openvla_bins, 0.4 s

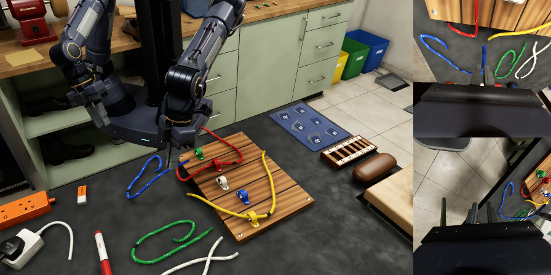R -325 -48 989, 34 86 38, 90 -19 -38, 20. L -92 70 833, -17 90 41, 55 43 -72, 7. Camera 1558, -1 -77 -64

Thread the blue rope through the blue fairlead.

128 128 128 128 128 128 45 170 166 90 119 140 131 1
